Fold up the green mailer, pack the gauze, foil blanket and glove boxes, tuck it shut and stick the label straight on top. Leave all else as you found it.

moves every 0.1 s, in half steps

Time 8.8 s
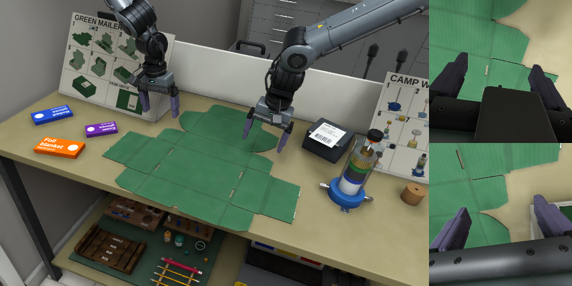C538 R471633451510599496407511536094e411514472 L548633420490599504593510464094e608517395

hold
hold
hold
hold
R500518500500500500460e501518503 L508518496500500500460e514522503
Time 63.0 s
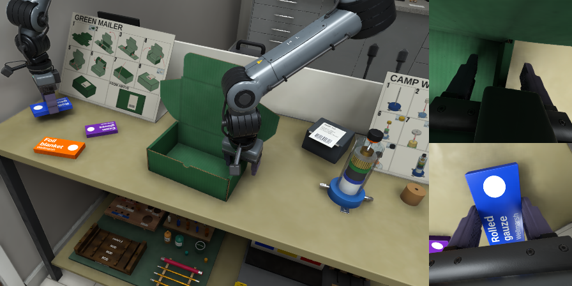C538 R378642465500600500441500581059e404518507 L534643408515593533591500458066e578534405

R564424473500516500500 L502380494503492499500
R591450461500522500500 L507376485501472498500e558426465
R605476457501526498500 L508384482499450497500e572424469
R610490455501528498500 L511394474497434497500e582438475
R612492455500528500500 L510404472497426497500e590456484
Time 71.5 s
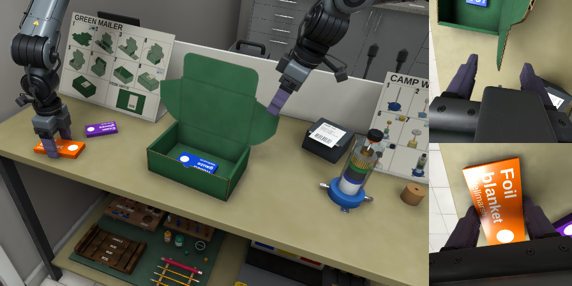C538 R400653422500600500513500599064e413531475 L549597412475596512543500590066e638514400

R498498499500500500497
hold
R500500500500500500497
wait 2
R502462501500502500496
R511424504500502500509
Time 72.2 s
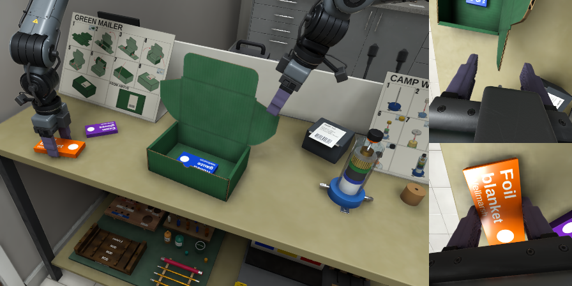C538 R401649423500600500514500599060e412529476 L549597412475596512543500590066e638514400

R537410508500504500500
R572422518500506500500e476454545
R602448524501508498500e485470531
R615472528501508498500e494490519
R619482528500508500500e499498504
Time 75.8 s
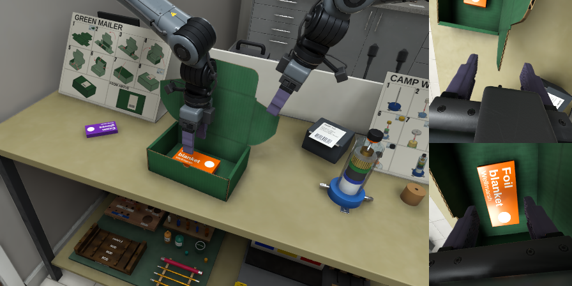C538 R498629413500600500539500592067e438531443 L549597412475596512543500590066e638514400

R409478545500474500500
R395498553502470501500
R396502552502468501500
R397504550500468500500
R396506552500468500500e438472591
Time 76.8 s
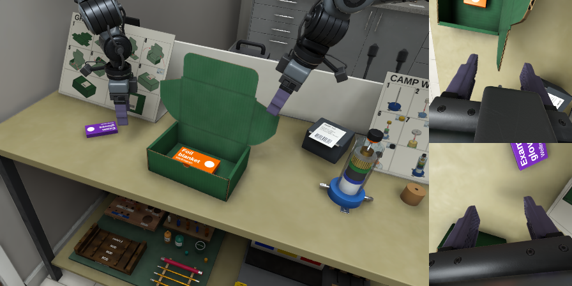C538 R442632440500600500482500598067e406520489 L549597412475596512543500590066e638514400

R403532550500468500500
R412530542499470502500
R430526533499476502500
R460514518
R487504506500496500500
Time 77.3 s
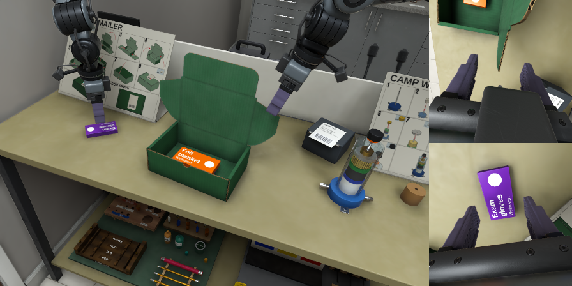C538 R422639450500600500461500592067e404519502 L549597413475596512543500590066e638514400

hold
R500500500
R500504500500500500497
R503530497500502500496e503506472
R506558494e508522458
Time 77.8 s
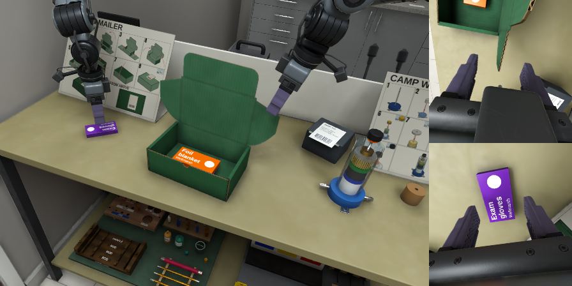C538 R422642450500600500461500592067e404519499 L549597413475596512543500590066e637514400

R505560491e509526461
R503552499500500500497e509528473
R500528500e504514487
R500508500500500500497e501504496
R498500499
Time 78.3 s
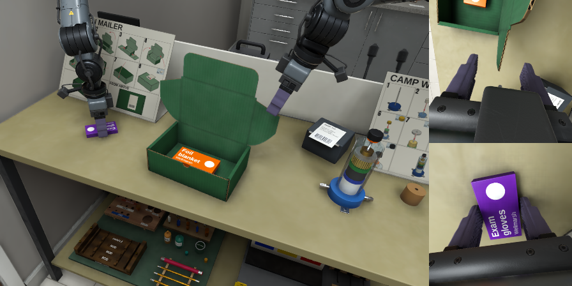C538 R423653449500600500461500592057e406525493 L549597412475596512543500590066e638514400

R500500500500500500497
hold
R500500500500500500497
hold
R500500500500500500497
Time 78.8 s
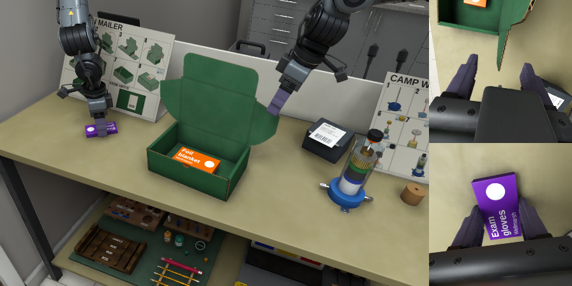C538 R422653449500600500461500592051e406525493 L549597412475596512543500590066e638514400

hold
R500494500
R503464499500500500496
R508434496500502500509
R528418486500510500500
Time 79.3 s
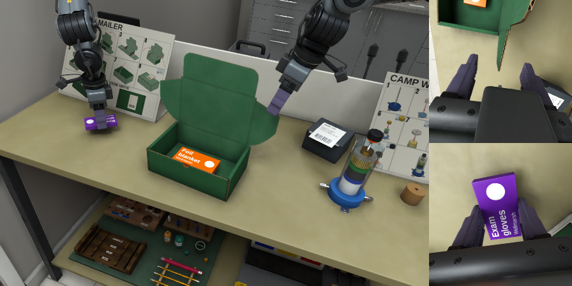C538 R424643448500600500462500593050e405521497 L549597412475596512543500590066e638514400

R553418474500518500500
R576438462500524500500
R593460455502528501500e508498437
R603474452502530501500
R603480450500530500500
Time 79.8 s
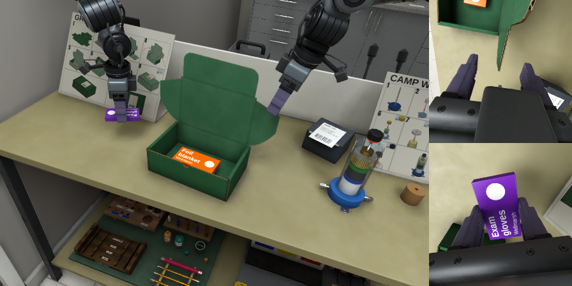C538 R447629437499600500486500599051e406519487 L549597412475596512543500590066e638514400

R603488452501532498500
R603494452501532498500
R603498450500532500500e552522403
R603498450500532500500e560520404
R601498450500532500500e564518412
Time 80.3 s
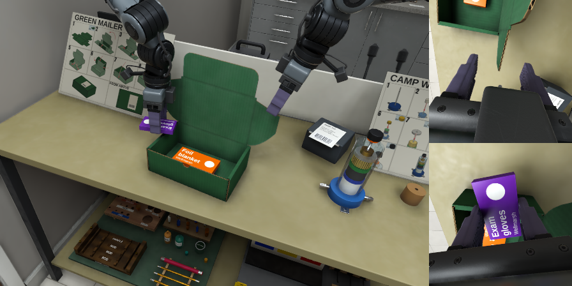C538 R476628424500600500516500599051e419525462 L549597412475596512543500590066e637514400

R601500450500532500500
R601504450500530500500
R598514455500530500500
R575540466498522499500
R545566479498514499500
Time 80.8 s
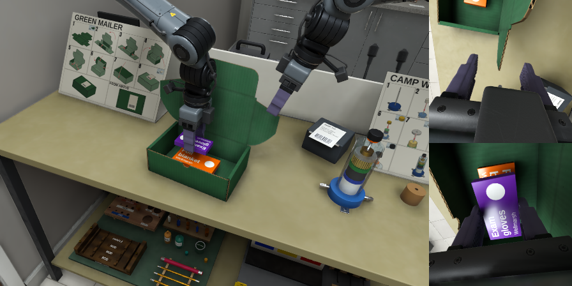C538 R500634412500600500540500591051e439533443 L549597412475596512543500590066e637514400

R518568491e532534492
R503556497
R498532499
R497510501
hold
hold
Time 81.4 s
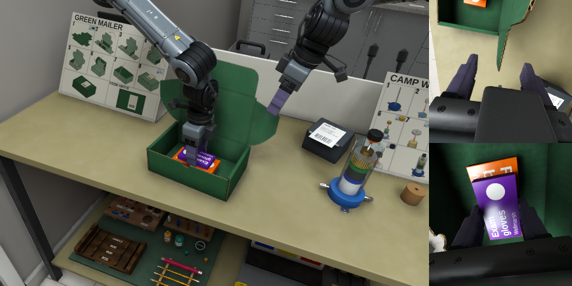C538 R501644412500600500542500591051e444540442 L549597412475596512543500590066e637514400

R498500499500500500510 L500500500500500500460
R498500499500500500508 L500500500500500500460
L500500500500500500460
R500500500
hold
L500500500500500500461
hold
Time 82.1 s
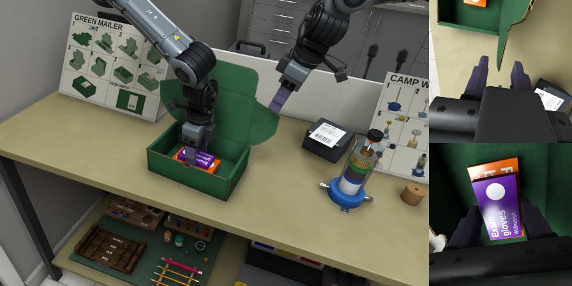C538 R501644411500600500542500591059e444539442 L549597412475596512543500590029e638514400

hold
R500494500
R500462500
R497426501
R485404508501500498500
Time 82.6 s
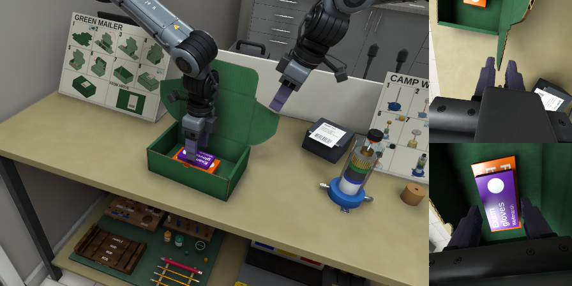C538 R501635412500600499542501591059e442536442 L549597412475596512543500590019e638514400

R474402514499500496500e451436513
R479438512e465450509
R492480504
hold
hold
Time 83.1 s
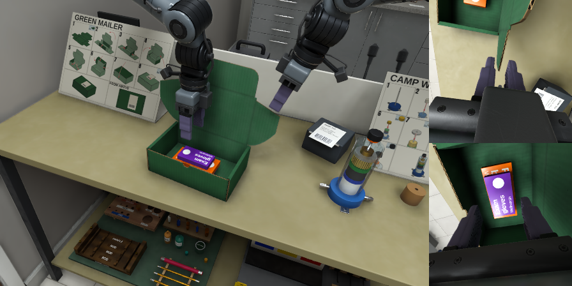C538 R498622414502600499542500591059e435526444 L549597412475596512543500590019e638514400

R467466516497500495460
R436430533495500490500
R421416541496500488500
R425418542496500488500
R430420546494500487500
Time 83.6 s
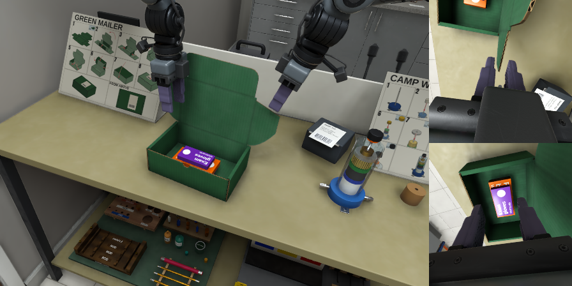C538 R482605422511599495542500591042e416517463 L549597412475596512543500590019e638514400

R435428554494500485500
R459456577494500485500e450472631
R486486597494500485500
R507508591496500488500
R515516568496500492500
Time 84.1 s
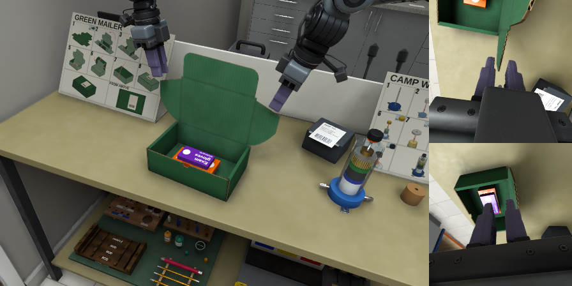C538 R474595443523597489542500591019e404512497 L549597413475596512543500590019e638514400

R511510535
R504504512501500498500
hold
hold
R503526497500494500500 L497524501498504499500e492506497
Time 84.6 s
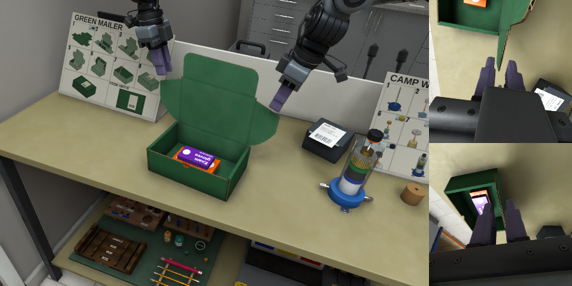C538 R475597447525596488542500591019e403513502 L549597412475596512543500590019e638514400

R506550494497488501500 L492548504497510501500e484520497
R506558494497486501500 L492558506497512501500e486528497
R504552493497482501500 L492552504497518501500
R501530490493456502500 L491530495494544504500
R498508482487428502500 L489508488490572509500
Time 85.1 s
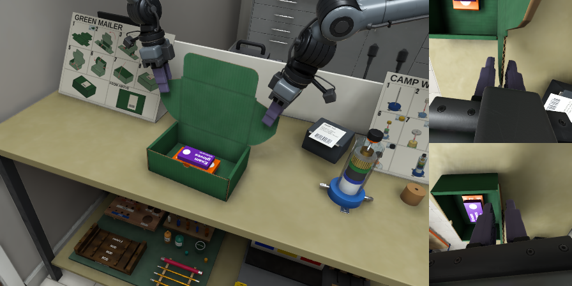C538 R477609445526596491521504598019e404517496 L547609413476596514561503579019e633519399

R495498477483414501500 L487498483487586513500
R498498476482408502500e505494468 L482498483487590513500e466476489
R502498469481408500500e509490454 L474498483489592513500e454474487
R509496461482408498500e511496449 L465498480489592515500e445478488
R518496460480408497500e514502446 L458498488489592520500e441480488
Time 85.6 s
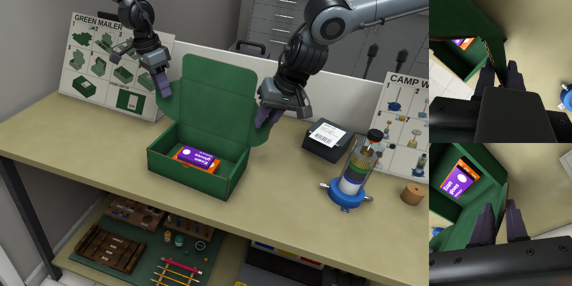C538 R477609438530595500441519578020e406516486 L541609408480595523598519506020e623514396

R525498462479408495500e516502446 L455498495491592520500
R530498466479414493500e518498447 L458498500491586520500
R525498475484432492500 L463498502494568517500
R507500492496490499500 L490500499499508504500
R485500508511552504500 L516500497504448489500
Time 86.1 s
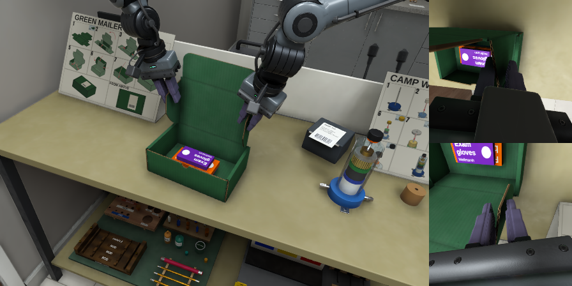C538 R482609430532594506409529530020e410517475 L532609407483594528582530451020e610510395

R477500520517586506500 L531500496508416482500
R473502523519596506500 L532500494508406482500
R475502523520594504500 L534502494508406482500e552518509
R478500522518582502500 L531502496510416484500e542514508
R485500512510550501500 L520502498505450491500e528506505
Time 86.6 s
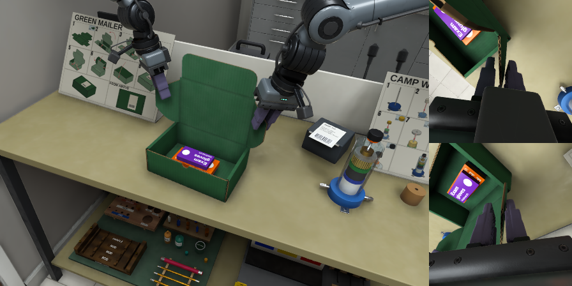C538 R475609436529596497462515591019e406517487 L540609406479596520594515530019e624515397

L508500501501482496500
R498498499500502500500
L499500497
R494502500500500500540 L502502494502502501540
R464502494500502500540 L518502466502498501540
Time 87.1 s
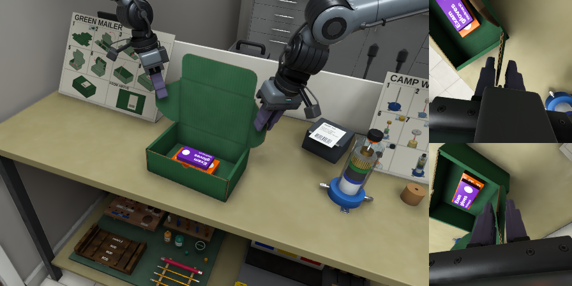C538 R474609437528596496469513594019e406517489 L542609406479596519592513538019e625515397

R431504492497502497540 L538502439499500504540
R425514510480480491540 L554514446492524523540
R435528535461454485540 L565528471486548542530
R469530547456450485538 L557530507485550544500
R504522539462460487500 L528522529486540535500
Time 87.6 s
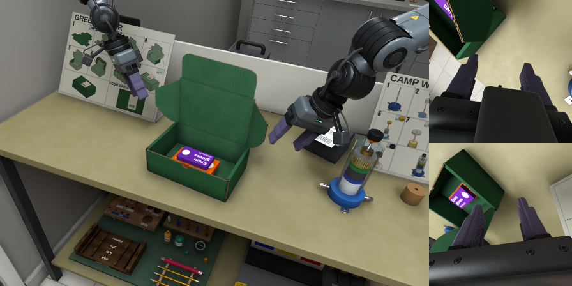C538 R459614442540590483450537578057e403514512 L555614397461590520592537511066e646518404

R523512512475474492500 L494512525492526525500
R532504486487486494500 L465506516497512514500
R537502464498504487500 L447502506508496509500e474514489
R537504458505520479500 L442502504520480511500e475522492
R541508472517540470500 L453510516536460506500e485532499
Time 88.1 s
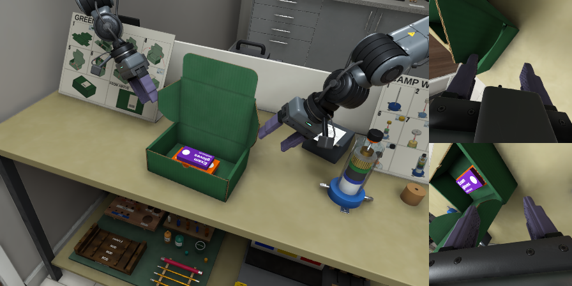C538 R467616438552582476452551571066e403516510 L546616400448582524585551508066e645523405

R543514491532558462500 L468516527549442498500e501544511
R542516506543566460500 L475516536558434492500e511548518
R543514510547568461500e501510492 L483514539561432489500e514544522
R541508510551568462500 L483508539562432485500
R540502507553564463500 L482504536563436483500
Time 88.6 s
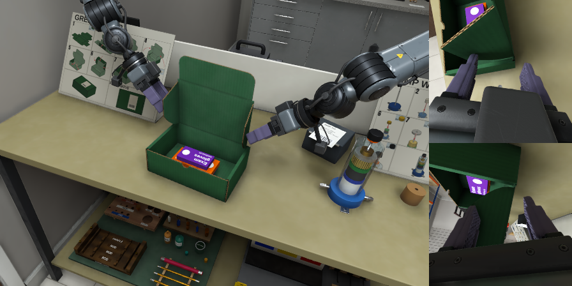C538 R479619438563571470520522596066e404520508 L539619409437572530561522577066e647534409

R535502501551560462500 L478502528560440484500
R529500495548554465500 L477500520558446486500
R517500493534536475500 L484498509539464490500
L493500502516486495500
hold
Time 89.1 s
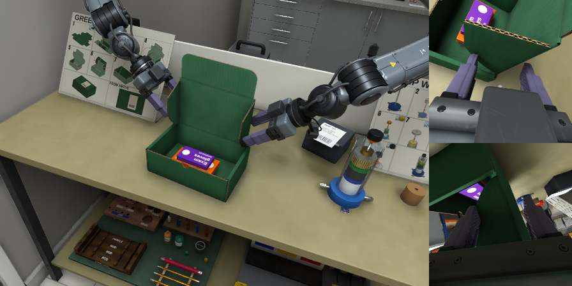C538 R485619437568566468556481580066e404523507 L535619413432566532525481595066e648541413

R502500501500500500500
hold
hold
R503506499508508494472 L497506503509492497472
R506512500518518489500 L494512504520482492500
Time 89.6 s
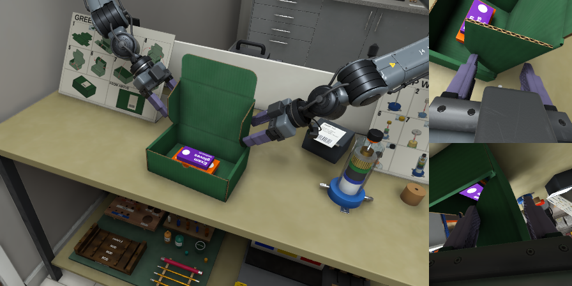C538 R485619437568565468558478578066e404523506 L535620414432566532523477595066e648542413

R508518501526526486500 L494516506527476488500
R510518501530530485500 L493518508532472487500e492516504
R510520501530530485500 L492520510532470487500e494516504
R508518501529528484500 L493518508530472487500
R506514500523522487500 L494516506525478489500
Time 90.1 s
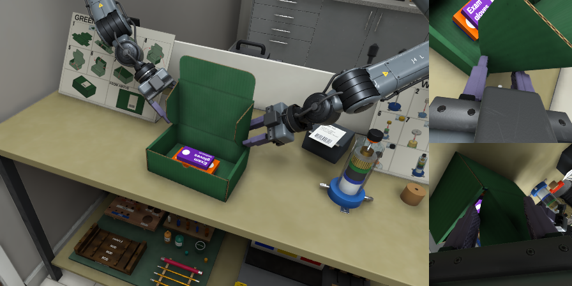C538 R487624437569565467571451551061e405527504 L534624416431565532494450587038e646546414

R506512502518516491500 L492512504517484493500
R504514501510508495500 L495514503509490497500
R502516501503502497500e503506486 L497518501505496497500
R503516499503504497500 L498518499505496497500
R503516499508506496500 L498518499508494494500
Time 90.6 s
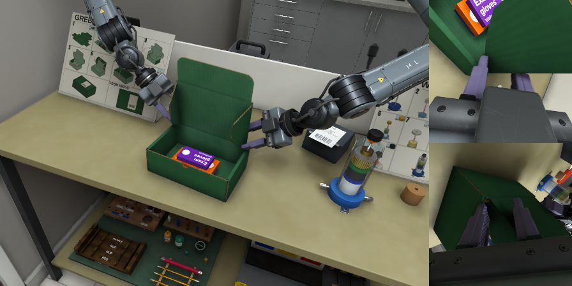C538 R487628437569564466572442538038e406528502 L533627416430564533485442580038e645549415

R503516499516512495500 L497520497512486489500
R504516495525518496500 L497520497516480484500
R504516493527524494500 L496520494520476479500
R503516491529526495500 L496520494522472478500
R503516491529526495500 L494520494524470479500
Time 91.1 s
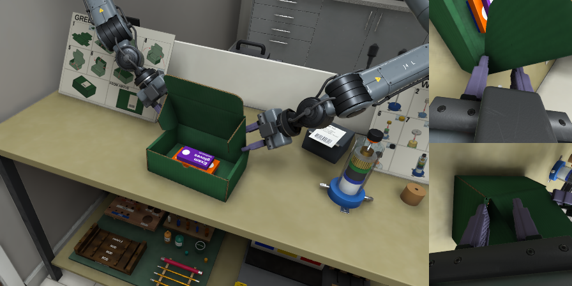C538 R486628436566568468574434511037e406529501 L532628414433568531463434565036e643550415

R504516489529528495500 L494520492524470479500
R504516489529528495500 L494520492522470480500
R504516489525526494500 L496520492519474481500
R505514491514516496500 L497520495513484487500
R506514494504506499500
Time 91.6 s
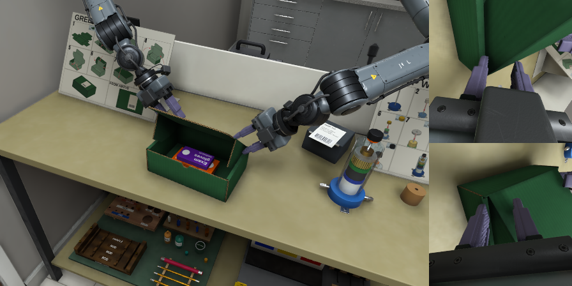C538 R485629434562573471570432479038e406529499 L531629412439573530439432541037e640551414

L497518501500498500500
hold
hold
R506502496
R505494497
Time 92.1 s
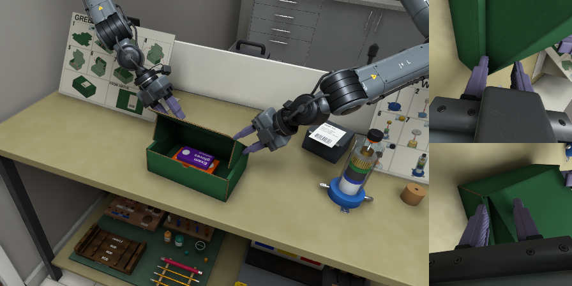C538 R485629434561574471571433478039e406529499 L531629412438573529439432540037e640551414

R506490494
R510488489
R505498491
R502508494
R501514496
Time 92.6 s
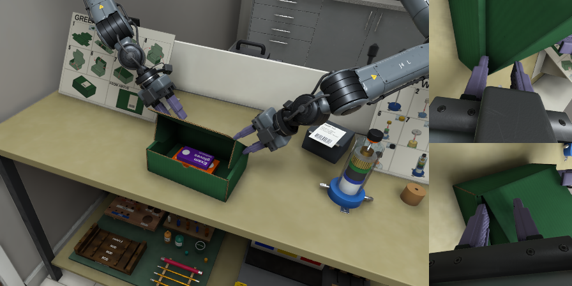C538 R487628433561573471570432478038e406529499 L531629412438573529439432540037e640551414

R501518496498500499500
R503518497
hold
hold
hold
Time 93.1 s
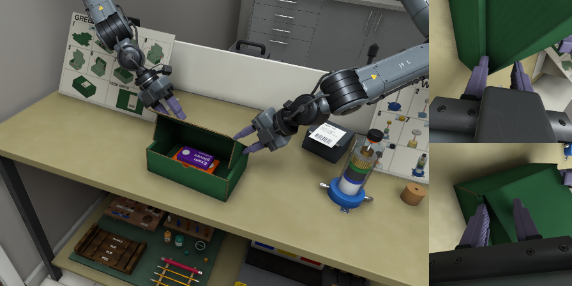C538 R486628433562573471570432478038e406530499 L531629412438573529439432540036e640551414

L498492499500498500540
L496470494503496497540e501484490
L483454482506494496540e487478481
L474456472504490493540e477482480
L479480480504492495538
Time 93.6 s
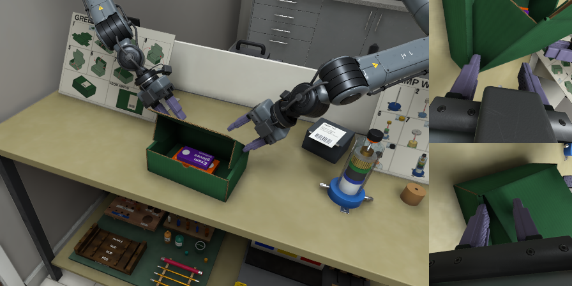C538 R486628433562573471570432478037e406530499 L527621409440575528434433534067e637548411

L490502492
L489512502
L487518506
L492520504
R503514497 L497520501498500499500
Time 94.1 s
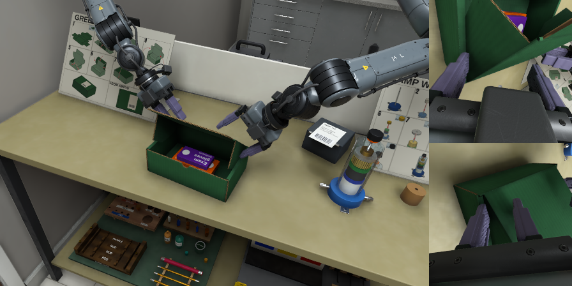C538 R486628433562573471570432478037e406530498 L523624409440575528433434533090e634550411

R503508497 L499522502
R499496497 L501526503499502497500
R477472507496498499500
R454446510492496499500 L501522504
R444428483477484499500
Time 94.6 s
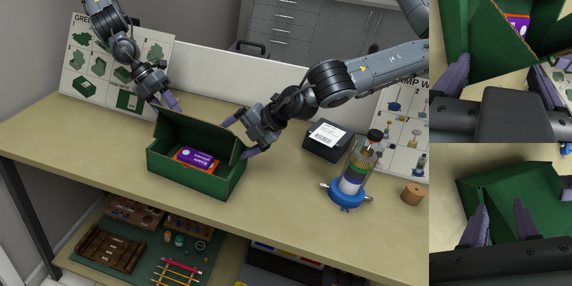C538 R481622433562572470570432480038e405525504 L523625408441576527432435534088e632550410

R449416445461472495500
R452412425453466495500
R459418423453466495500e498482489
R477436431459470497500
R493456445466476499500
